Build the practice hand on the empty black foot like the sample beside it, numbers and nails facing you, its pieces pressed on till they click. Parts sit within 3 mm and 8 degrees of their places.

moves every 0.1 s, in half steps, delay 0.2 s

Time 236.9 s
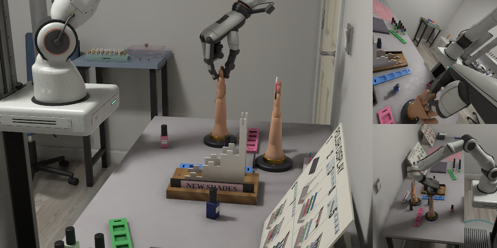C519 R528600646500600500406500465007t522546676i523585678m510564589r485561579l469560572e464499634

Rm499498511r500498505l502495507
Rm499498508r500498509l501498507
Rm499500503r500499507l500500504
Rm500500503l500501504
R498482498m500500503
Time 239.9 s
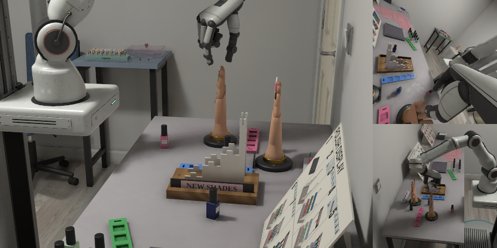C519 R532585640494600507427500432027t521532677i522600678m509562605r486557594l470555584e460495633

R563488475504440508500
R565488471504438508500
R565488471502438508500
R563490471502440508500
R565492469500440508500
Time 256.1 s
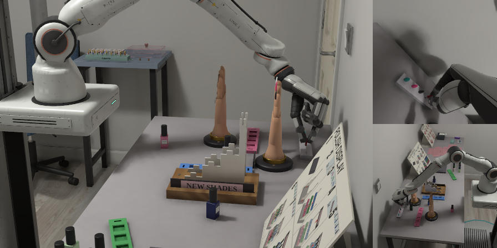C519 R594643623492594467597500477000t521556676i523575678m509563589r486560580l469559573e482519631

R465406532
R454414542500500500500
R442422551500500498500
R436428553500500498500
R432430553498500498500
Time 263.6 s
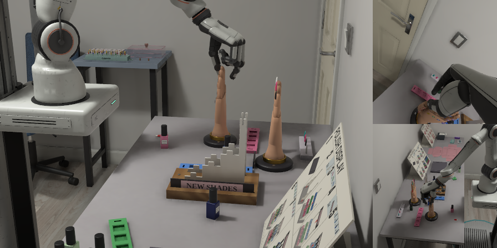C519 R534603664500600500599500483005t522547677i522585678m509562605r485557594l470556585e424479625

R480492501
R490494500
hold
hold
R498500498
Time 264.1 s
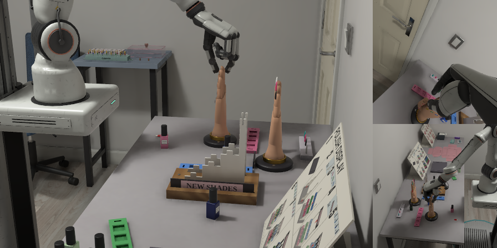C519 R530600665501600500599499483005t521547677i522585678m509562605r485557594l470556585e420478624

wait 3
Rt500498500i499503501
Rt500485503i498519504
Rt500463503i498541503
Rt500450500i498553498
Rt500453495i501543494
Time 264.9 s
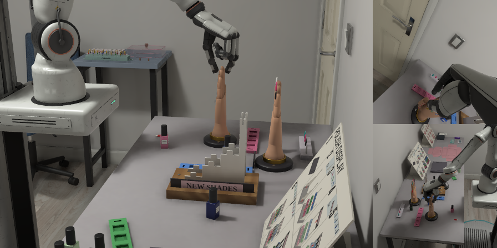C519 R530600665500600500599500483031t521532680i521605682m509562606r485557594l470556585e420478624

hold
hold
hold
hold
R486476497500508500500t501510502i500499500
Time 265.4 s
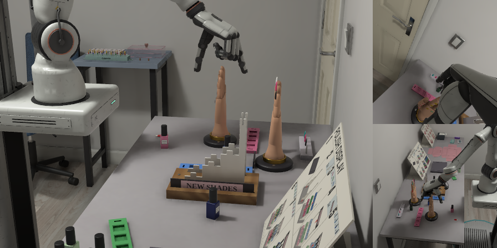C519 R530600665500600500599500483095t521485675i522642678m509562606r485557594l470556585e420478624

R472456497500520500500t501515502i500494500
R448450498500538500500t500517501i499492499
R426460498500552500500t500513500i500493499
R416474498500560502500t500511500i500492499
R416490496500562502500t500513500i500489500
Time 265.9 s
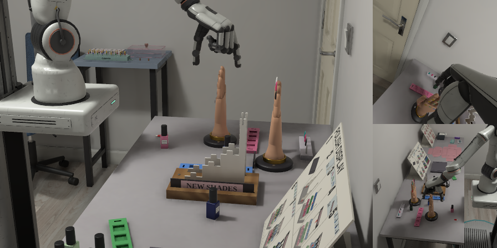C519 R522592664501600500593499463075t522502677i521633678m509562606r485557594l470556585e413477620

R416508498500562504500t500512500i500489500
R416522498500560504500t500510499i500488500
R416536496500562506500t500508495i500488495
R418546496500562506500t500509488i500488490
R418556496500562504500t500509484i501488481
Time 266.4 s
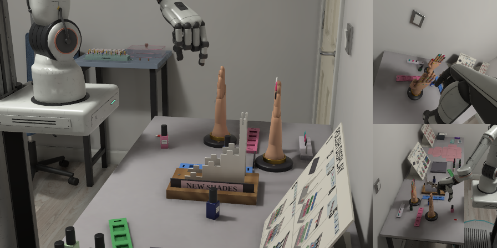C519 R498594664502600500553499415046t522520675i521614677m509562606r485557594l470556585e414477623

R416564496500562504500t500504490i502489483
R420572496500560504500t501504490i502490489
R426578498502554504500t502508493i502490497
R444586497502540504500t502513495i501495500
R460598496502530504500t501510498i500495500
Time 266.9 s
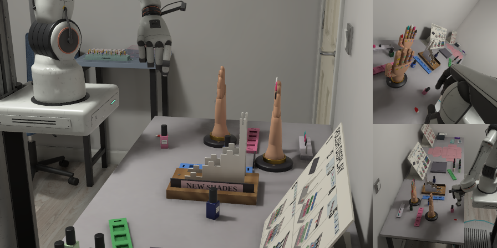C519 R477611663502600500502500400026t523532657i524595656m509562605r485557594l470556585e422480634

R482600497502516504500i500497500
R494604498
R500600498
R500596498t500501500
R498580498t500499499i500497499r501500499l500500499
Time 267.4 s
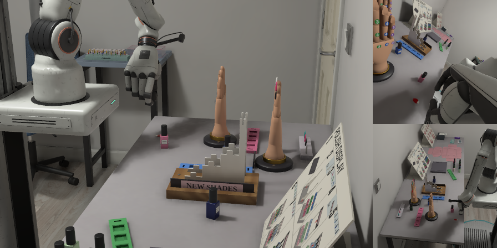C519 R472636663501600499487499401013t524542655i524591657m509562605r485557594l470556585e435488651

R498554498t501505498i502492497m500500497r500500496l500500497
R500528498t500499500i500499500m500500501r500500499l501500500
R500510498t500501501m500500501r500500501
hold
hold
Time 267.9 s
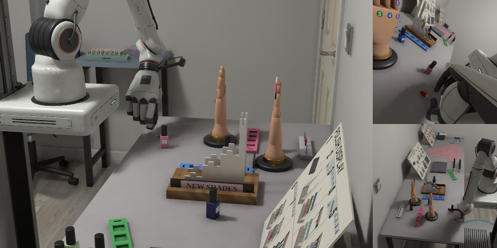C519 R472652663501600500487500401010t524544654i525587656m509562605r486557592l470556584e442495659

Ri500501500
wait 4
R502500498
hold
hold
hold
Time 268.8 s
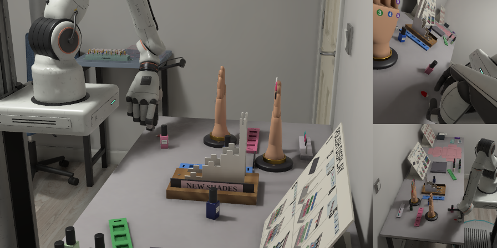C519 R472652663500600500487500401011t524543655i525590657m509562605r486557594l470556585e442495659

R512510495
R524522491
R524528491
R518528493
R508526496
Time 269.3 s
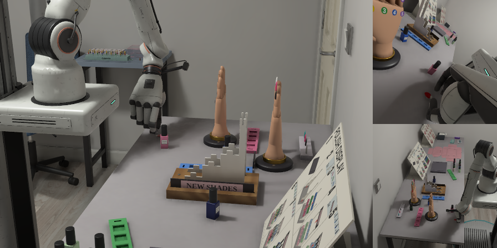C519 R476657661500600500487500401011t524543655i525590657m509562605r486557594l470556585e446499661

R502520498
R500510498
hold
R500504500500498500500
Ri499501502
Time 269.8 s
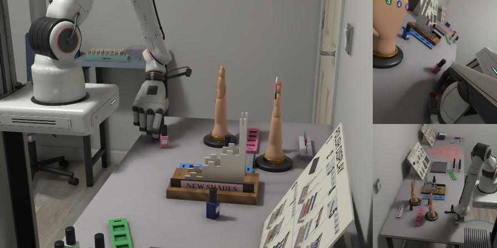C519 R477660661501600500487500401011t524543654i525589655m509562605r486557594l470556585e448501663

hold
Rt500502501i499499502
Rt500505500i500497501
Ri500496501
Rt500504500
Ri500497501
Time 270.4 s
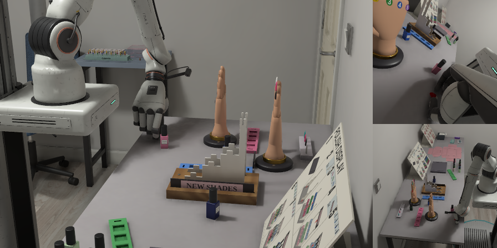C519 R477660661501600499488499401006t524547654i525587655m509562605r486557594l470556585e448501663

Rt500502500i500497501
Rt500502500i500497501
Rt500503500i500497501
Rt500503500i500497501
Rt500503500i500497501
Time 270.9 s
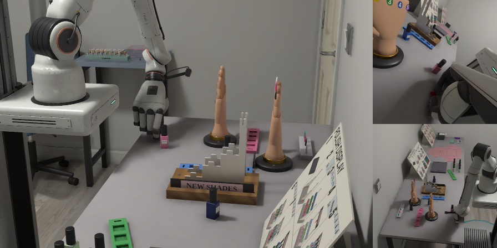C519 R477660661501600500488500401000t524551654i526583655m509561605r486557594l470556585e448501663

Rt501500500i500500501l500500499
Rt501502498i500498499m500500496r500501496l500500497
Rm500499495r500500496l500500496
Rt500503499i500497500r500500496
Rm500500495r500500496l501501496
hold
